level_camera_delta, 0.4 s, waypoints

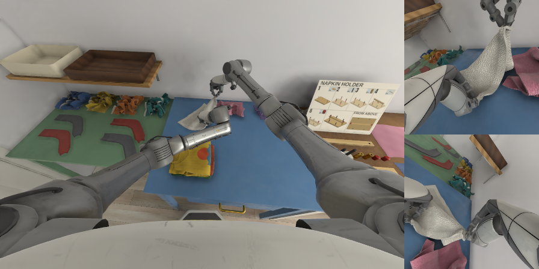R 86 539 699, 1 98 17, -92 -6 39, 0, tips 17 43 134, 19 60 135, 7 49 68, -11 46 60. L 30 662 569, 8 98 16, 78 4 -62, 0, tips 17 -41 132, 18 -58 133, 7 -48 68, -11 -47 61. Base. Head 0 54. Camera 1457, 0 81 58, 100 0 0

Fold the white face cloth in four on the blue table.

R500500500t501515494i502486494m500500500r500500500 L497503502500500500501t501487496i502513495m500500501r500500499 B500500500
